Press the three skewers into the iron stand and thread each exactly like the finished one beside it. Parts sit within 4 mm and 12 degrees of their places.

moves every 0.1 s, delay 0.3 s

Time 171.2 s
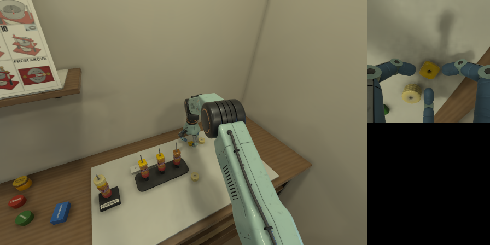C537 R513668417500600500467500595048t500468632i528516632m472516632e527565341

hold
R500500500
hold
Rt500504500i496498500m504498500
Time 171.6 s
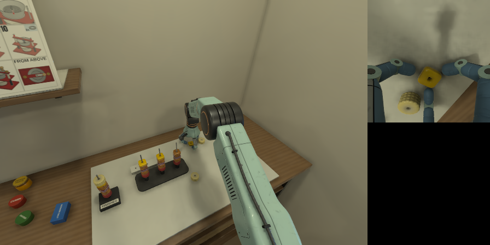C537 R513671417500600500467500595048t500468632i528516632m472516632e527567342

hold
R499500500i496498500m504498500
Rt500506500i496498500m504498500
Rt500506500i496498500m504498500
Ri496498500m504498500
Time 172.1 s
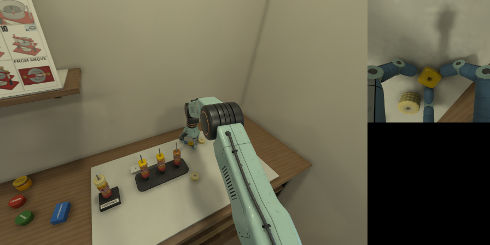C537 R513671417500600500467500595040t500472633i524514632m476514632e527567341

Rt500503500i496498500m504498500
Rt500499500i501500500m499500500
Rt500500499i497498498m502498498
Rt500502498i494497497m505497497
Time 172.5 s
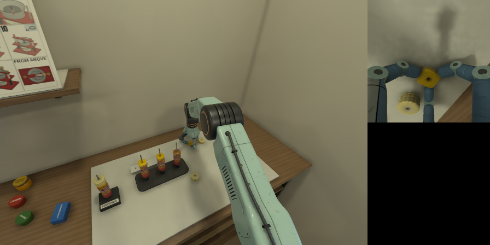C537 R513671417500600500467500595032t500477633i521512633m479512633e527567342

Rt500504498i492496496m508496496
Rt500504498
hold
R500497499
R499485497
R497472493
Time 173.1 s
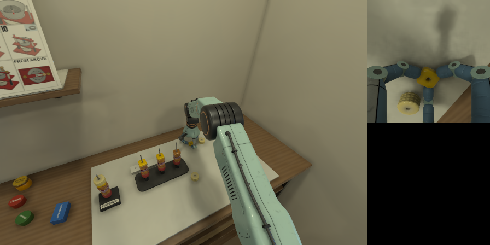C537 R513671417500600500467500595030t500477632i520511632m479511632e527567341

R493461486500498500500
R490456478500497500500
R489456473500498500500
R487457471499498500500
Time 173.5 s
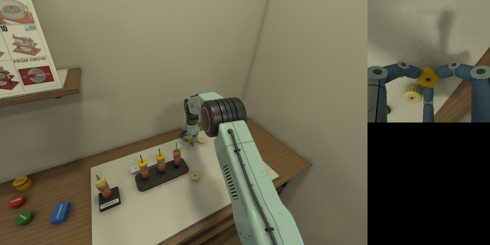C537 R511660414500600500466500594030t500478632i520511632m479511632e527558337

R486459470499497500500
R485459468499497500500
R485460466499497500500
R485462464499497500500
